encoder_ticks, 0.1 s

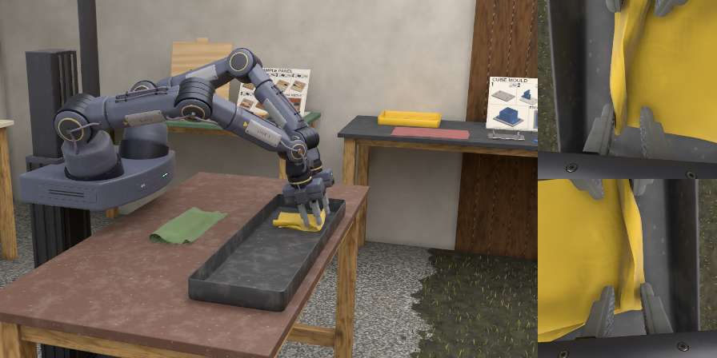R joints -7 80 21 54 -51 45 -49, 658 32 28, 25 16 -96, 97 0 25, 26. L joints -3 69 1 66 -37 37 -61, 657 138 27, 26 0 -97, -97 -1 -26, 26. Torso joints 573. Base. Camera 1082 -1722 618, -29 92 -25, 95 31 1
1967,2962,2286,2660,1468,2554,1495,26,2012,2831,2056,2795,1629,2464,1359,26,573,0,0,2048

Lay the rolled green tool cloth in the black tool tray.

1968,2936,2306,2668,1462,2581,1496,26,2006,2805,2063,2801,1635,2487,1353,26,573,0,0,2048
